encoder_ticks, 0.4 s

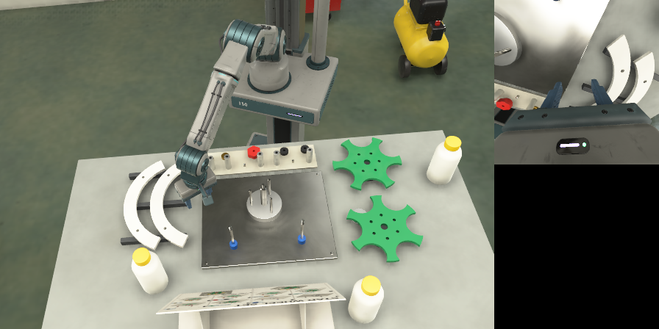R joints -9 46 -15 77 5 62 -57, 653 -26 95, -8 -11 -99, 79 -61 0, 57. Torso joints 551. Base. Camera 1307 450 1259, -56 -26 -79, -34 94 -7
1945,2568,1875,2929,2101,2758,1401,57,551,0,0,2048

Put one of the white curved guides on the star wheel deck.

2045,2603,1849,2916,2187,2721,1433,57,551,0,0,2048
